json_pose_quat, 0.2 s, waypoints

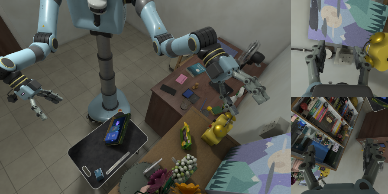R 668 -50 1269, 27 66 -70, -91 -6 -41, 104. L 745 586 1584, 85 50 -18, -4 -29 -96, 65. Camera 977 294 1898, -57 6 -82, -7 99 12
{"right": {"position": [0.668, -0.050, 1.269], "rotation": [0.373, -0.720, 0.575, 0.110], "gripper": 0.104}, "left": {"position": [0.745, 0.586, 1.584], "rotation": [0.515, -0.707, 0.302, -0.379], "gripper": 0.065}}

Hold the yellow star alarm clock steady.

{"right": {"position": [0.677, -0.035, 1.294], "rotation": [0.412, -0.749, 0.510, 0.091]}, "left": {"position": [0.734, 0.573, 1.577], "rotation": [0.407, -0.770, 0.337, -0.357]}}
